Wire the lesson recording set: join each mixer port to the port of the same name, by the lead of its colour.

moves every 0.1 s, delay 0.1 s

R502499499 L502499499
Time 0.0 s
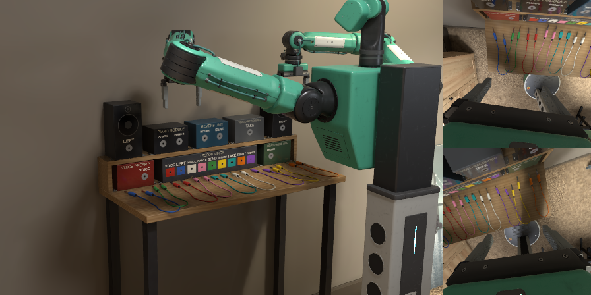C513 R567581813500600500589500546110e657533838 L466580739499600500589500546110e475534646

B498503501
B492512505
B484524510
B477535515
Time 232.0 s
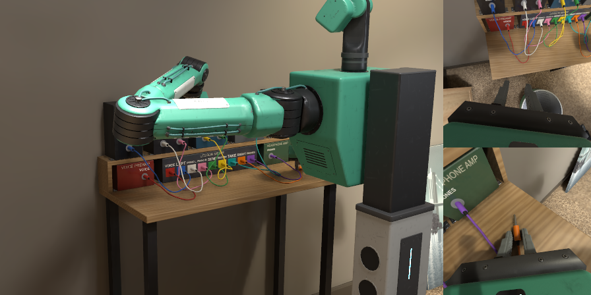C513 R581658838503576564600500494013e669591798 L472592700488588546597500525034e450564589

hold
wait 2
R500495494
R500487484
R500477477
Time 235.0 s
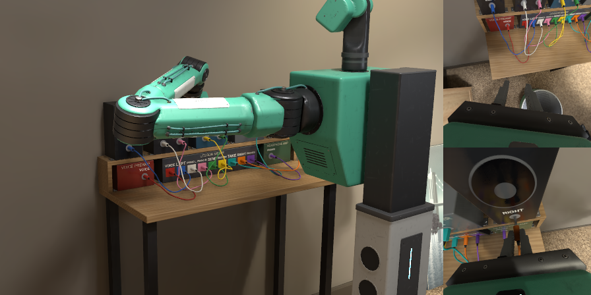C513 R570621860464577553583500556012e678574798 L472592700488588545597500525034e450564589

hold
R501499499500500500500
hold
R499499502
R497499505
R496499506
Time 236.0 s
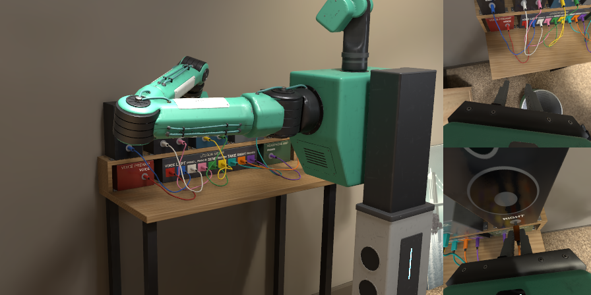C513 R568621863464577552583500556012e675574799 L472592700488588546597500525034e450564589

R494499510e491499503
R494499510e491498503
R494499509e491498503
Re493501502
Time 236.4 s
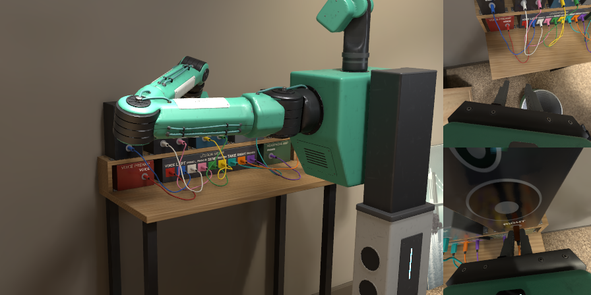C513 R567621865464578552583500556012e672574800 L472592700488588546597500525034e450564590

hold
hold
hold
R498500503
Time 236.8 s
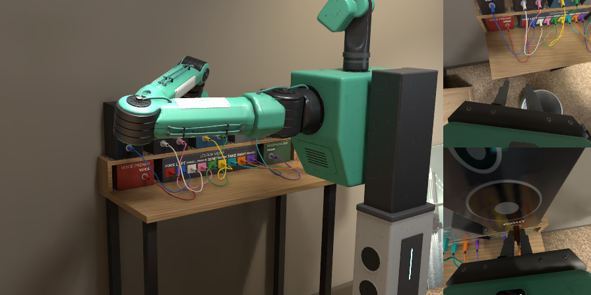C513 R567621865465578551583500556012e672574800 L473592700488588546597500525034e450563590

R501500499
R501499498
R501499498
R500499498
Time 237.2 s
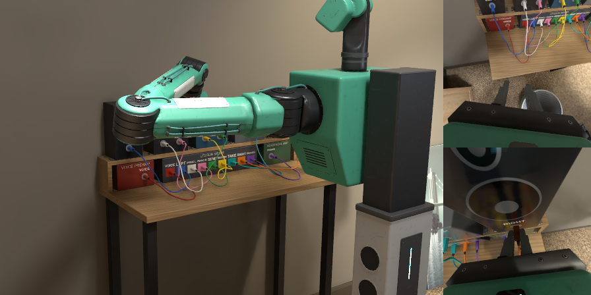C513 R567621865464577552583500556012e673574800 L472592700488588545597500525034e450564589

hold
R500499498501500500522
hold
hold
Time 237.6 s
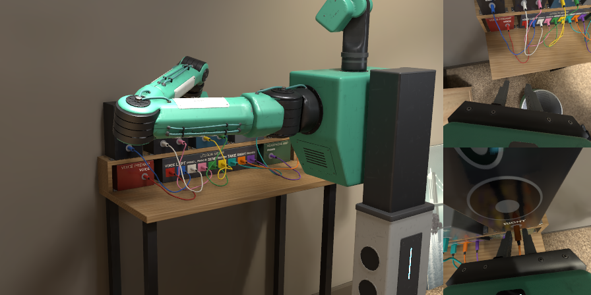C513 R567621865464577553583500556033e673574800 L472592700488588545597500525034e450564589

hold
R502497498
R507487491
R513475481
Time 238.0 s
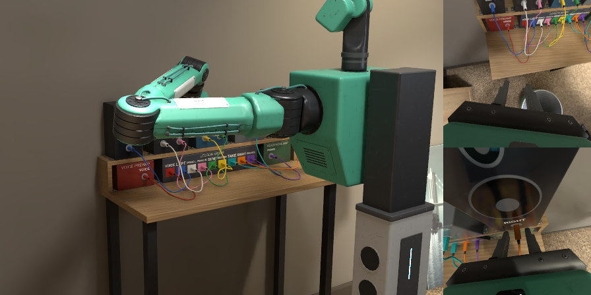C513 R568620864464577553583500556034e674574800 L472592700488588545597500525034e450564589

R519471470499498500500
R523472461498496499500e528488489
R525477455497494497500e530488487
R525483453497493497500e531491485
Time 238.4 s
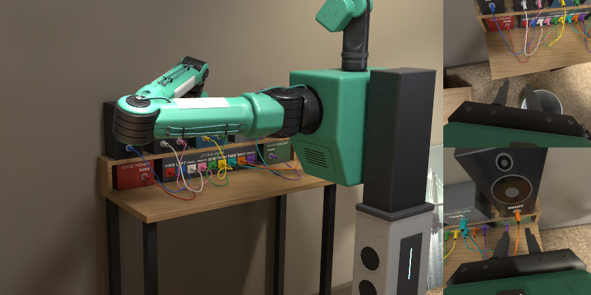C513 R576608850463578551581500559034e684570796 L472592700488588546597500525034e450564589

R526486452496492497500e531493484
R526486451496492497500
R526486451496492497500
R526486451496492496500
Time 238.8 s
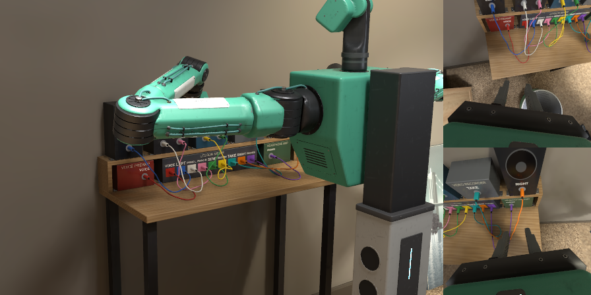C513 R587602829461582542573499568034e698566788 L472592700488588545597500525034e450564589

R526486451496492496500
R526486451497492497500
R526486451497492497500
R525486453496493497500
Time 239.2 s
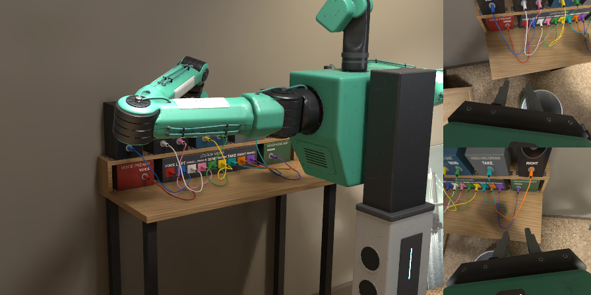C513 R599596808461585534565499576034e710565779 L472592700488588545597500525034e450564589

R520488462497494497500
R515491472498495498500
R508495484498497499500
hold
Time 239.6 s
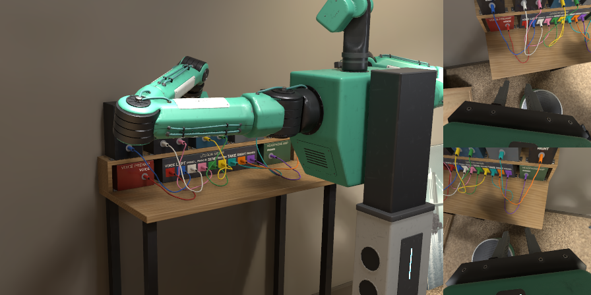C513 R606592793461588528558499581034e718564771 L472592700488588546597500525034e450564589

hold
hold
hold
hold
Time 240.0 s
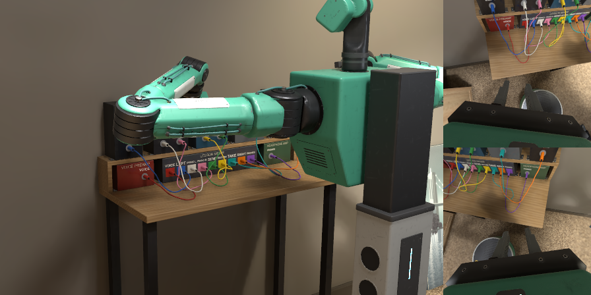C513 R606592793462588527558500581034e718564770 L472592700488588545597500525034e450564589

hold
hold
hold
hold
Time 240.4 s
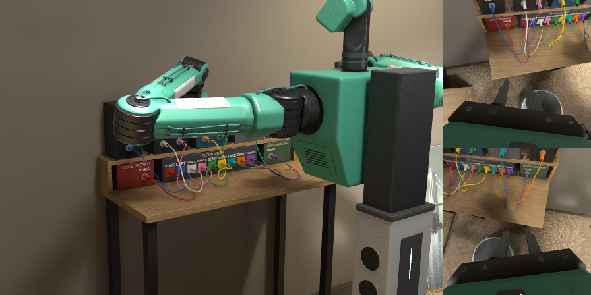C513 R607592793462588527558500581034e718564770 L472592700488588545597500525034e450564589

hold
hold
hold
hold
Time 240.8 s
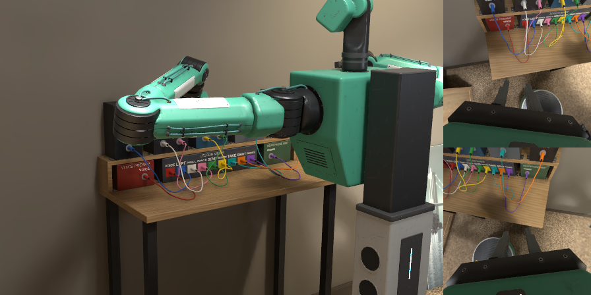C513 R606592793462588527558500581034e718564770 L472592700488588545597500525034e450564589

done
